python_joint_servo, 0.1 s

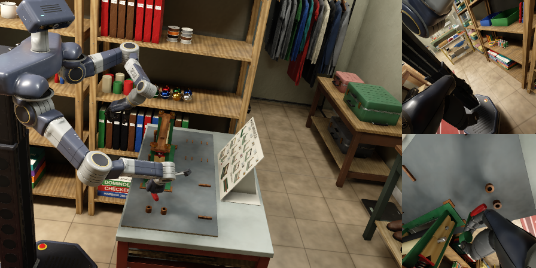R joints 26 66 -96 54 118 -70 84, 503 -5 128, -36 91 -18, 7 -17 -98, 18, tips 17 29 124, 24 62 125, 8 62 126, -10 43 56, -22 42 51. L joints 39 98 -100 102 127 -107 -117, 298 198 278, -6 17 -98, 100 -5 -7, 43, tips 15 -18 124, 24 -75 126, 7 -76 125, -10 -40 66, -22 -39 59. Torso joints 668. Base. Camera 574 -1441 1114, 6 89 -46, 99 0 14
right.servo_j([0.449, 1.155, -1.673, 0.935, 2.067, -1.214, 1.471])
right.gripper.move(0.018)
right.move_thumb(0.017, 0.029, 0.124)
right.move_index(0.024, 0.062, 0.125)
right.move_middle(0.008, 0.062, 0.126)
right.move_ring(-0.010, 0.043, 0.056)
right.move_little(-0.022, 0.042, 0.051)
left.servo_j([0.680, 1.706, -1.740, 1.781, 2.213, -1.876, -2.034])
left.gripper.move(0.043)
left.move_thumb(0.015, -0.018, 0.124)
left.move_index(0.024, -0.075, 0.126)
left.move_middle(0.007, -0.076, 0.125)
left.move_ring(-0.010, -0.040, 0.066)
left.move_little(-0.022, -0.039, 0.059)
torso.move(0.668)
base.move(0.000, 0.000, 0.000)

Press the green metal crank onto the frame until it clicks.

right.servo_j([0.576, 1.066, -1.658, 1.058, 2.061, -1.063, 1.584])
right.gripper.move(0.003)
right.move_thumb(0.019, 0.056, 0.114)
right.move_index(0.021, 0.049, 0.120)
right.move_middle(0.006, 0.044, 0.116)
right.move_ring(-0.010, 0.044, 0.055)
right.move_little(-0.021, 0.041, 0.051)
left.move_index(0.024, -0.075, 0.125)
left.move_middle(0.006, -0.076, 0.125)
left.move_ring(-0.010, -0.041, 0.066)
